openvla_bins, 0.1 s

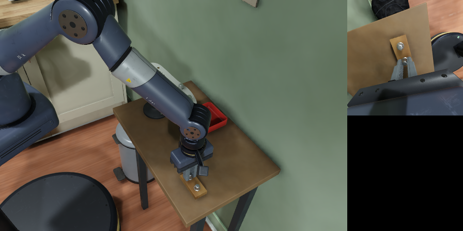R 48 174 850, -2 71 70, -86 35 -38, 14. Camera 752, 3 -71 -71

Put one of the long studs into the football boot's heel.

129 122 122 128 128 128 0
